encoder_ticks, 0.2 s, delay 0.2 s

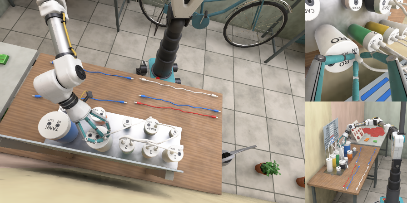R joints 105 72 -113 86 116 -48 -35, 672 -461 199, 46 40 -79, 63 48 61, 15, tips 0 -11 197, 14 10 199, -12 6 198. Torso joints 367. Base. Camera 808 -358 909, -36 17 -92, 13 98 13
3241,2865,764,3032,3373,1506,1654,15,0,-11,197,14,10,199,-12,6,198,367,0,0,2048

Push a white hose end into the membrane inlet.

3293,2765,738,2981,3294,1348,1736,14,0,-10,197,13,10,198,-13,6,198,368,0,0,2048
